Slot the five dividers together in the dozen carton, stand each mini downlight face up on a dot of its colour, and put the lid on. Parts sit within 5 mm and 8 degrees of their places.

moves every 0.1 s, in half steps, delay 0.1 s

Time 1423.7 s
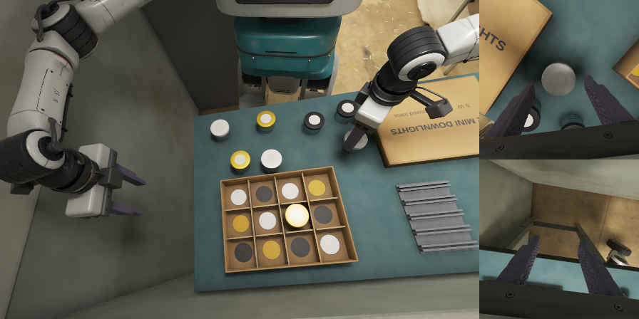C566 R416625279500600500491500600063e398566352 L555641320500600500436500423080e626550327

hold
L504484494
L510466490
L518448486
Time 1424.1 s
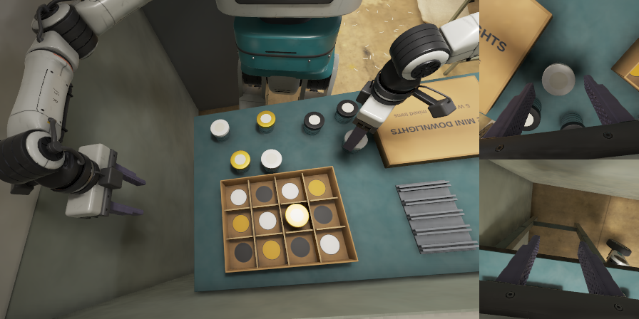C566 R416625279500600500491500600063e398566352 L555638319500600500436500423080e627550328

L526430482e527484538
L530414475
L532406473
L530412475
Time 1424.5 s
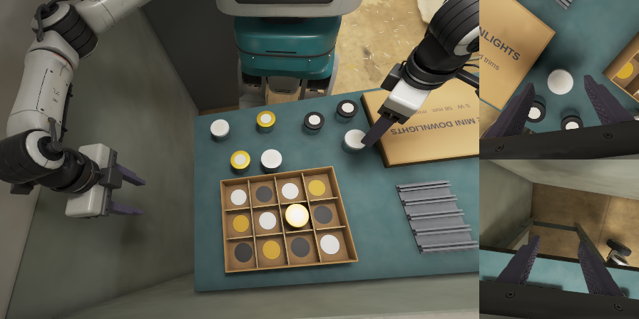C566 R416625279500600500491500600063e398566351 L561622315500600500436500423080e632548335

L524424480
L518444484
L512464490
L506484494
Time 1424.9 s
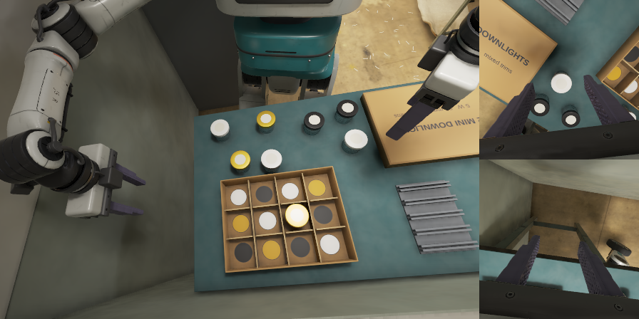C566 R416625279500600500491500600063e398566352 L566607311500600500436500423080e635546340

hold
L500500500
hold
L500502502
L494514504e500494502
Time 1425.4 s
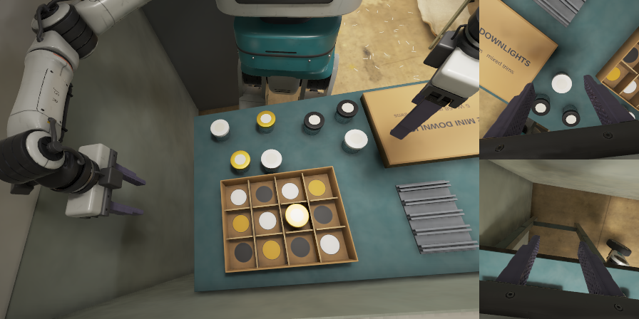C566 R416625279500600500491500600063e398566352 L566606310500600500436500423080e635546340

L486532510
L478552518
L472572524
L466584529
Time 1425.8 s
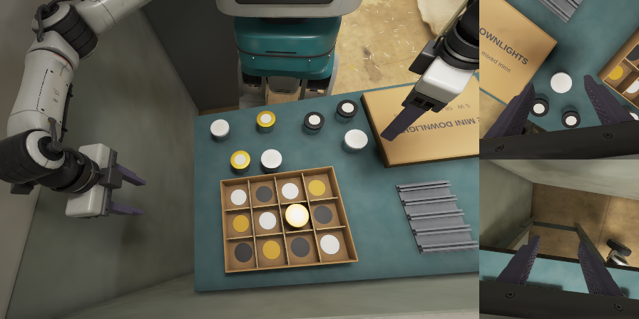C566 R416625279500600500491500600063e398566352 L563613313500600500436500423080e634546339

L464590529
L472586524e475508464
L480574518e477508470
L488556510
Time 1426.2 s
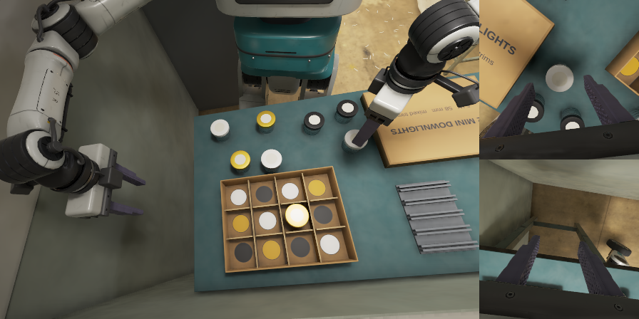C566 R416625279500600500491500600063e398566351 L557632318501600500436501423080e628548331

L494538504
L498520500e500518494
hold
L500500500
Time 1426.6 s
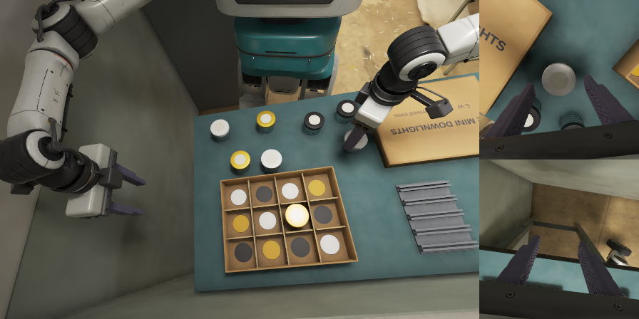C566 R416625279500600500491500600063e398566351 L555641320500600500436500423080e626551327

hold
L500496500
L504484496
L510468492
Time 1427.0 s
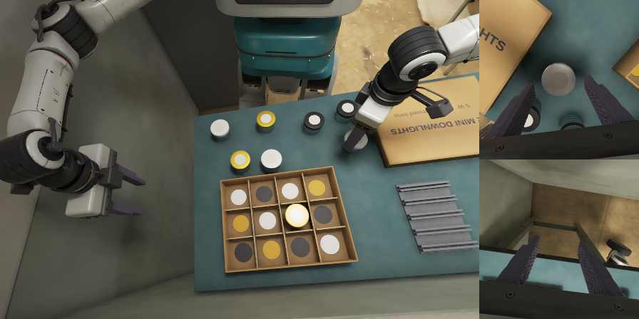C566 R416625279500600500491500600063e398566352 L555640320500600500436500423080e626551327

L518448486
L524430480
L530414475
L532406473e523484536
